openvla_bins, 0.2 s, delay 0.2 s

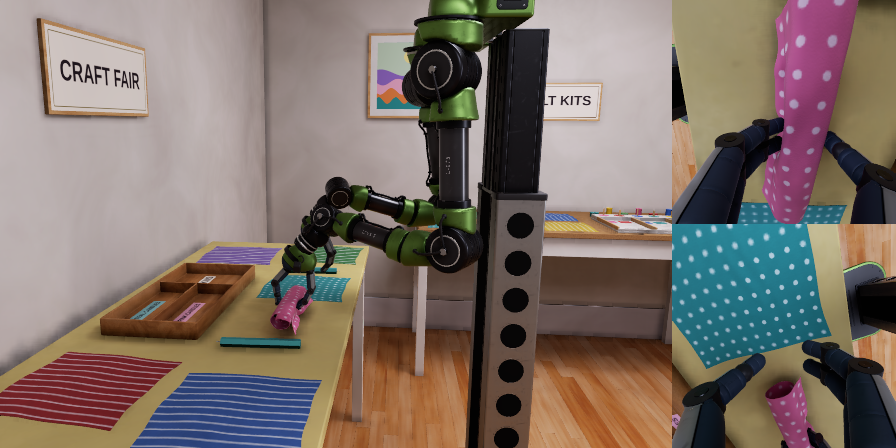R -61 125 1662, -1 98 17, 95 6 -32, 40, tips 0 -29 146, 12 28 147, -12 28 147. L -102 205 1459, -6 98 18, -99 -8 9, 39, tips 0 50 145, 12 -6 147, -12 -6 148. Base. Camera 1326, 1 -98 -18

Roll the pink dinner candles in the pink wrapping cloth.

128 128 128 128 128 128 81 128 128 128 128 128 128 128 128 128 126 127 128 129 123 154 49 128 128 128 128 128 128 128 128 128 128 128 128
